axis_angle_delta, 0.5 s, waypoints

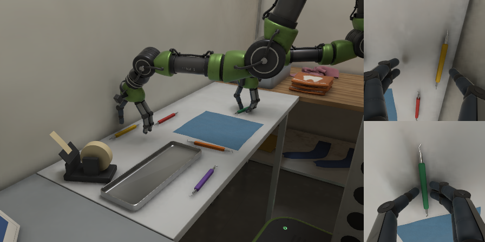R 383 -80 17, 0 0 -100, -99 16 0, 20, tips 0 -19 146, 12 18 147, -12 18 147. L 574 374 43, 0 0 -100, 100 6 0, 100, tips 0 60 145, 12 -58 146, -12 -57 146. Base. Camera -139 1041 470, 56 -73 -39, -79 -61 1

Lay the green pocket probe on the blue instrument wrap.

right position: 0.0 0.0 0.0; rotation: 0.23 0.97 -0.07 0.1; gripper: 0.0; thumb: 0.0 0.6 0.0; index: 0.0 -1.0 0.0; middle: 0.0 -0.6 0.0
left position: -0.1 0.0 -2.3; rotation: 0.95 0.30 -0.04 0.1; gripper: 10.1; thumb: 0.0 0.0 0.0; index: 0.0 0.0 0.0; middle: 0.0 0.0 0.0
base: 0.0 0.0 0.0
